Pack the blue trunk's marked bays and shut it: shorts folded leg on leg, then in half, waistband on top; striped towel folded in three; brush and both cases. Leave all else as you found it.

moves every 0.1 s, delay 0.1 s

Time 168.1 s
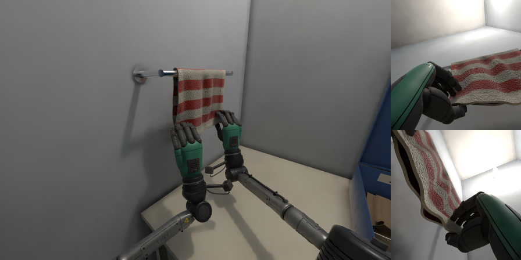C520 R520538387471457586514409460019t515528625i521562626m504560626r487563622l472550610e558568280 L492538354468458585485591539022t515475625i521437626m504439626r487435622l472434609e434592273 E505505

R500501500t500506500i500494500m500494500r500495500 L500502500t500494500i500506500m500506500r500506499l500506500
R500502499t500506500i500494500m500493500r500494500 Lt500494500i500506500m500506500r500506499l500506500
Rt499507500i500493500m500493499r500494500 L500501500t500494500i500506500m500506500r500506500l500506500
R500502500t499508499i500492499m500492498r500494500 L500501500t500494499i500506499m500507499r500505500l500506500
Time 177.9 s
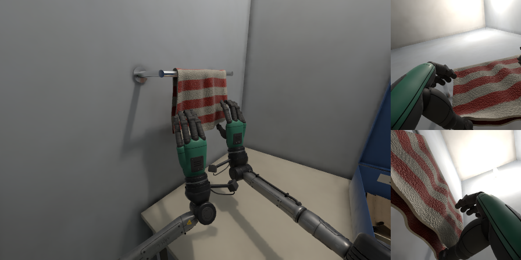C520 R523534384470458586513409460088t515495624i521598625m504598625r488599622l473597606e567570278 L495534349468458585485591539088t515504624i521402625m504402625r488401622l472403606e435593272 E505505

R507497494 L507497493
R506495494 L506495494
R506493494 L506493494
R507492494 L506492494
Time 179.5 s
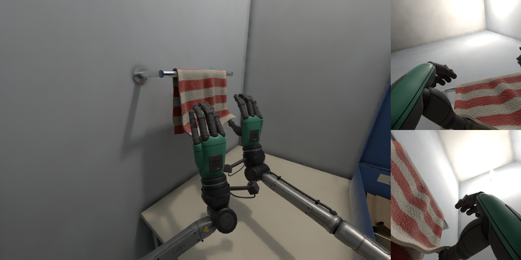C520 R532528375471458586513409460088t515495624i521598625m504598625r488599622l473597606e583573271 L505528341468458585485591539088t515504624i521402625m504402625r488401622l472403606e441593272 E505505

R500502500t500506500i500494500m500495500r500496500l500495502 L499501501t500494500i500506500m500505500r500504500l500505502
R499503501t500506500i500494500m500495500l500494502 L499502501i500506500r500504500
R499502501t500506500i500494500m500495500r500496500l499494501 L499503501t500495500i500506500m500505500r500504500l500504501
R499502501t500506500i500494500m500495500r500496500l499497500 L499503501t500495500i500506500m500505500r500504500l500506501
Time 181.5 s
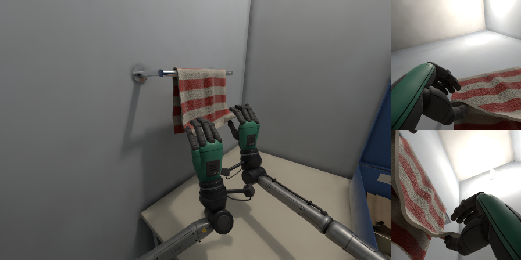C520 R531533378470458586513409460030t515522624i521566625m504567625r488571622l472590609e579573273 L504533344468458585485591539030t515477624i520434625m504432625r488430622l472437609e440593273 E505505

R500502501t500503500i500495500m500495500r500494500 L499502501t500495500i501505500m500505500r500505500l501506500
R500502501t500503500i500495500m500495500r500494500 L500503501t500495500i501505500m500505500r500505500l501506500
R500502501t500504500i500495500m500495500r500494500 L500502501t500495500i500505500m500506500r500505500l500506500
R499502501t500504500i500495500m500495500r500494500 L499502501t500495500i500505500m500506500r500506500l500506500
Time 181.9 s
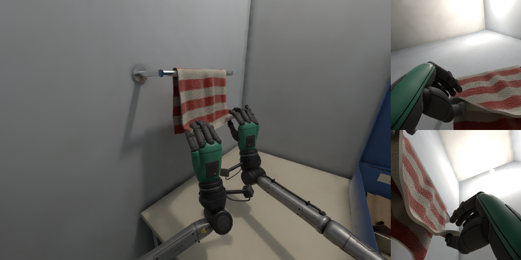C520 R531534378471458586513409460020t515525624i521560625m504561625r488564622l472590609e579573273 L504534344468458585485591539017t515471624i521440625m504438626r488436622l473445609e440593272 E505505

R499502501t500504500i500495500m500495500r500494500 L499502501t500495500i500505500m500506500r500506500l500506500
R499502501t500504500i500495500m500495500r500494500 L499502501t500495500i500505500m500506500r500506500
R500502501t499504500i500494500m500495500r500494499 L500502501t500495500i500505500m500506500r500506500
R500502501t499504500i500494500m500495500r500494499 L500502501t500495500i500506500m500506500r500506500
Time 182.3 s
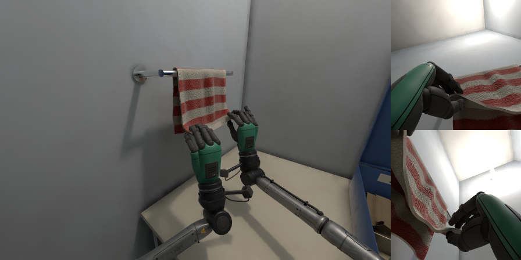C520 R531535379471458586513409460009t516530624i521554626m504555625r488556622l472590609e578573273 L503535345468458585485591539004t515465625i521446626m504446626r488444622l472451610e440593272 E505505

R499502502t500504500i500494498m500495500r500495500 L500502501t500494500i500506499m500506499r500506500
R499502502t500504500m500495500r500496500 L499502501t500493499i500506498m500505499r500506500
R499502501t500505500m500495500r500495500 L499502501t500495499i499503499m500503499
Rt500506499 Lt501482494i498509497m501506497
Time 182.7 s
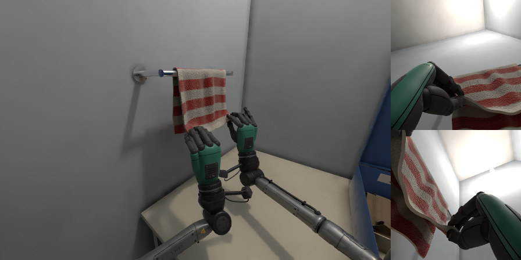C520 R531536380471458586513409460002t515533625i521550625m504550626r488550622l472590609e576573274 L503536345468458585485591539000t515464626i522449626m504450627r488451622l472451609e440593272 E505505

Rt501508498m500497498 L500500500t503470487i498516493m501510495
Rt502522492i499489496m500493496 Lt505461480i498521490m501513493
Rt504533485i498482492m501490494l500499500
Rt505537482i498480491m501489494
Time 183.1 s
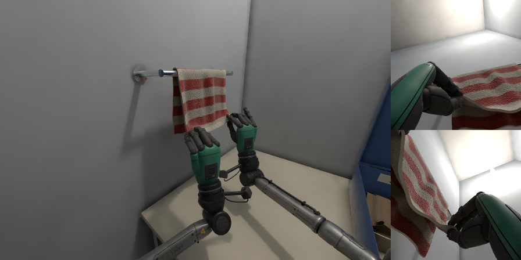C520 R531537380471458586513409460001t515534625i521550626m504548626r488547622l472590609e576573274 L503536345468458585485591539000t515463625i520450626m506449627r488453622l472451609e440593272 E505505

Rl500498500
Rl500498501
Rl500497501
Ri498480490l500498500
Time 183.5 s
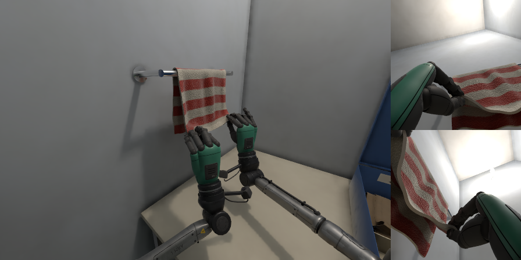C520 R531537380471458586513409460000t515534625i520550626m507548626r488547622l472588610e576573274 L503536345468458585485591539000t517463625i521450626m508449627r488453622l472451609e440593272 E505505

Rl500501500
R501498499l500501500 L501499499
R505492496498499500500e514496496 L504493496498500499500
R509485492495498499500l501500500e526495491 L508485492495500498500
R512481490494497497500e530496488 L511481489493500498500
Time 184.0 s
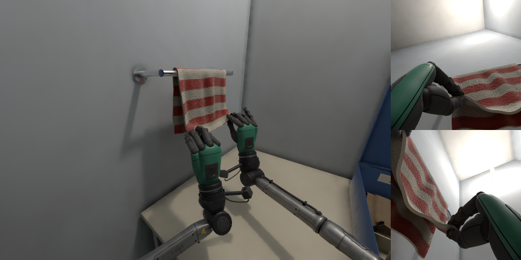C520 R531536379470459586514409461000t516534625i522550626m507548626r488547622l472587610e578573273 L504535345468459585486591538000t517463625i521450626m508449627r488453622l472451609e441593272 E505505

R512481489494497497500e529496487 L511481488493501498500
R511482489494497497500l500501500 L511482490493501498500
R511481490494497498500 L510481491494501498500
R511481490494497498500 L511481490494501497500
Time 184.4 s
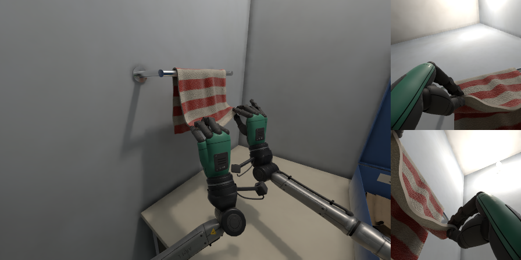C520 R536528375465468588512405470000t516534625i522550626m507548626r488547621l473588610e590571268 L508528341467469589489595529000t517463625i521450626m508449627r488453622l472451609e445594271 E505505

R511481490494496497500 L511481489494501497500
R511479490495495497500 L510480490494500498500
R510477492495495498500 L508478492494500499500
R509477493495495498500 L508477493495501499500e515490506
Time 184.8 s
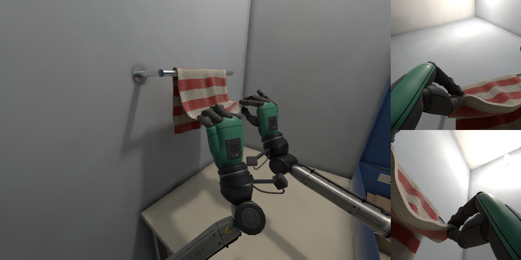C520 R540521372460477588509403479000t516534625i522550625m507548626r488546621l473588610e599567263 L512520337467478592493598520000t517463625i521450626m508449627r488453622l472451609e453594271 E505505

R509477494496495497500 L508476493495501498500e512484511
R510476494496495497500 L509477493495501498500e511481513
R510477494495495497500 L509477493495501498500e511480513
R510478493495495497500 L509477493495500498500e511479514
